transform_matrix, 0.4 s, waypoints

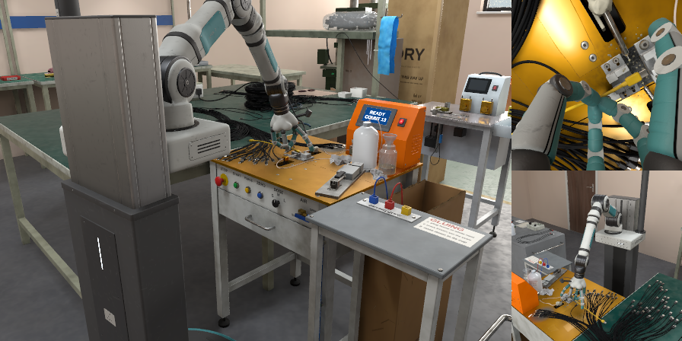R 709 119 807, 25 -5 -97, -96 10 -26, 0, tips 0 -7 135, 89 -29 145, 5 7 136, -6 5 135, -89 -29 145. Base. Camera -571 -832 1277, 71 62 -33, 66 -75 -1
matrix: -0.105 -0.962 0.251 0.709 -0.994 0.095 -0.052 0.119 0.026 -0.256 -0.966 0.807; gripper: 0.000; thumb: 0.000 -0.007 0.135; index: 0.089 -0.029 0.145; middle: 0.005 0.007 0.136; ring: -0.006 0.005 0.135; little: -0.089 -0.029 0.145
base: 0.000 0.000 0.000

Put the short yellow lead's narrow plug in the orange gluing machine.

matrix: -0.105 -0.962 0.252 0.713 -0.994 0.095 -0.053 0.118 0.027 -0.256 -0.966 0.802; thumb: 0.000 0.001 0.128; middle: -0.001 0.000 0.129; ring: 0.000 -0.001 0.130; little: -0.090 -0.029 0.145
